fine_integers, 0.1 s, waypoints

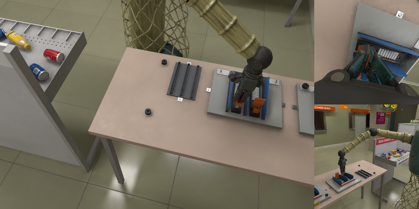R 946 -180 104, -1 0 -100, -68 73 0, 3. Base. Camera 1289 -841 990, -47 31 -83, 54 84 1
94611,-17987,10382,11461,-29185,-25,276,0,0,0

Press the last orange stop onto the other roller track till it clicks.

94590,-17998,10382,11472,-29164,-5,0,5,1,6
